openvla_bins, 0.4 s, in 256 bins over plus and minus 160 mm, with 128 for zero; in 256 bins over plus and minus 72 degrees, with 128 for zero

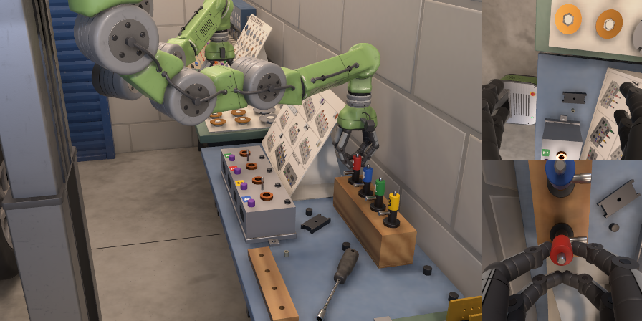R 290 -2 1326, 2 91 41, -98 9 -16, 16, tips 18 -16 146, 18 16 146, -18 6 142, -18 -6 142. L -65 -240 1685, 2 91 41, 96 -12 24, 126, tips 18 74 147, 18 -74 147, -18 -74 147, -18 74 147. Base. Camera 682, -2 -91 -41

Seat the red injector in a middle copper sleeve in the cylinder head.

128 124 126 128 128 128 2 128 130 128 128 126 128 128 127 128 128 129 128 128 128 128 128 128 128 255 128 128 128 128 128 128 128 128 128 128 128 128 128 128 128
